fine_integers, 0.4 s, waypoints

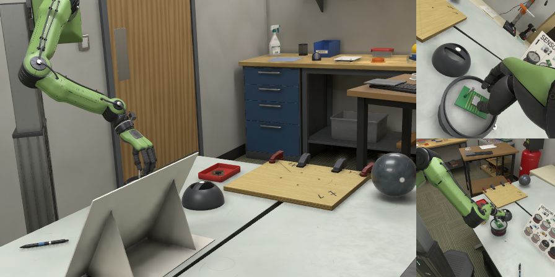R 288 -484 879, 0 -1 -100, 65 -76 1, 29, tips 14 25 124, 21 69 125, 4 70 125, -13 68 122. Base. Camera 133 -2298 1446, 20 95 -25, 97 -22 -5
28781,-48377,87947,29414,10810,22,2883,1449,2544,12385,2102,6896,12536,350,6959,12542,-1269,6774,12193,0,0,0

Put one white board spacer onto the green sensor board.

28730,-48284,90422,29274,10769,74,2910,1449,2444,12385,2099,6906,12536,353,6940,12544,-1267,6917,12192,-1,-13,1
